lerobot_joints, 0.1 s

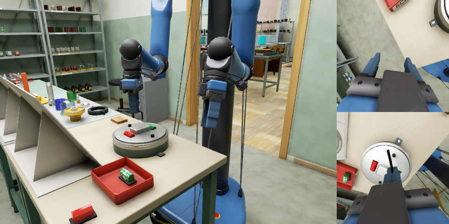R joints -29 10 103 0 -112 85, 441 -20 130, 2 1 -100, -84 -55 -2, 5. L joints 15 -11 127 0 -93 -60, 421 306 149, 37 10 -92, -65 -69 -33, 70. Torso joints 731. Base. Camera 962 671 399, -68 -66 -31, -69 72 -2
{"right_j1.pos": -28.5, "right_j2.pos": 9.8, "right_j3.pos": 103.2, "right_j4.pos": 0.0, "right_j5.pos": -111.7, "right_j6.pos": 85.4, "right_grip.pos": 5, "left_j1.pos": 14.8, "left_j2.pos": -11.5, "left_j3.pos": 127.1, "left_j4.pos": 0.0, "left_j5.pos": -93.1, "left_j6.pos": -60.0, "left_grip.pos": 74, "t1.pos": 730.7, "forward.pos": 0.0, "left.pos": 0.0, "turn_left.pos": 0.0}

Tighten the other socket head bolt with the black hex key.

{"right_j1.pos": -31.7, "right_j2.pos": 13.0, "right_j3.pos": 99.1, "right_j4.pos": 0.1, "right_j5.pos": -111.7, "right_j6.pos": 63.6, "right_grip.pos": 0, "left_j1.pos": 14.9, "left_j2.pos": -11.5, "left_j3.pos": 127.1, "left_j4.pos": 0.1, "left_j5.pos": -93.1, "left_j6.pos": -60.0, "left_grip.pos": 74, "t1.pos": 730.7, "forward.pos": -0.1, "left.pos": 0.1, "turn_left.pos": 0.0}
